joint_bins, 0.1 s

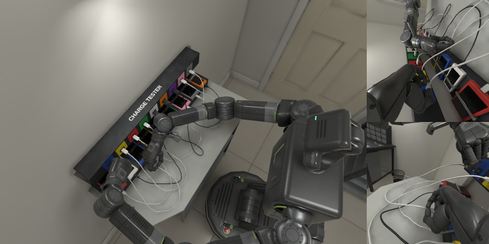R joints 67 6 -56 59 90 -65 -27, 540 103 61, -25 29 -93, 37 91 18, 0, tips 17 39 106, 20 53 109, 6 45 63, -10 43 56, -22 42 51. L joints 78 35 -52 63 101 -69 -102, 667 190 186, 66 -17 -73, 27 96 1, 5, tips 18 -33 106, 19 -60 108, 6 -45 63, -10 -43 56, -22 -42 51. Torso joints 281. Base. Camera 317 336 1049, 17 -44 -88, -94 -34 -1

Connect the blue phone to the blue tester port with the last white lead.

128 127 128 126 129 128 127 0 128 128 128 128 128 128 128 128 128 128 128 128 128 128 128 128 128 128 127 128 128 128 0 127 129 129 127 127 129 128 128 128 128 128 128 128 128 128 128 128 128 128
